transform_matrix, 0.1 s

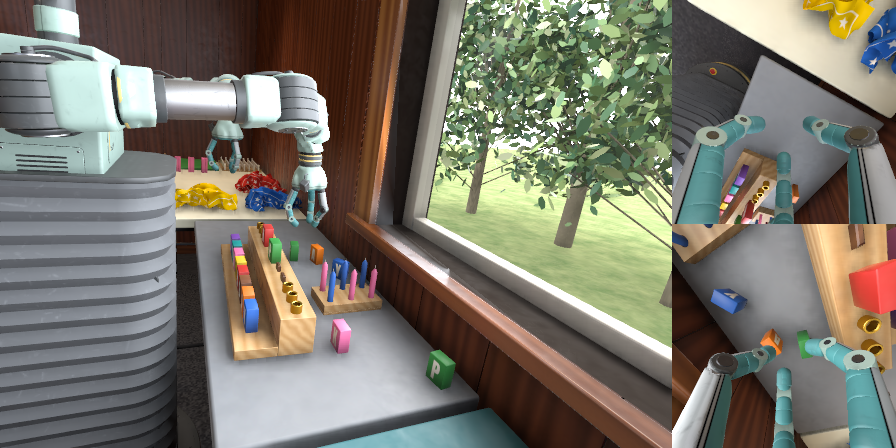R 544 54 129, 6 0 -100, -57 82 -3, 33, tips 0 -19 147, 31 18 147, -17 10 147. L 365 398 202, 0 0 -100, 54 84 0, 49, tips 0 33 146, 28 -17 147, -28 -17 147. Base. Camera 230 -884 427, 37 88 -29, 93 -36 11
right matrix: -0.821 -0.568 0.061 0.544 -0.569 0.822 0.000 0.054 -0.050 -0.035 -0.998 0.129; gripper: 0.033; thumb: 0.000 -0.019 0.147; index: 0.031 0.018 0.147; middle: -0.017 0.010 0.147
left matrix: -0.843 0.538 -0.002 0.365 0.538 0.843 -0.004 0.398 0.000 -0.004 -1.000 0.202; gripper: 0.049; thumb: 0.000 0.033 0.146; index: 0.028 -0.017 0.147; middle: -0.028 -0.017 0.147
base: 0.000 0.000 0.000

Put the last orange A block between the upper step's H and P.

right matrix: -0.779 -0.624 0.065 0.588 -0.624 0.781 0.014 0.068 -0.059 -0.029 -0.998 0.090; gripper: 0.034; thumb: 0.000 -0.020 0.147
left matrix: -0.843 0.538 -0.002 0.365 0.538 0.843 -0.003 0.398 0.000 -0.003 -1.000 0.203; gripper: 0.050
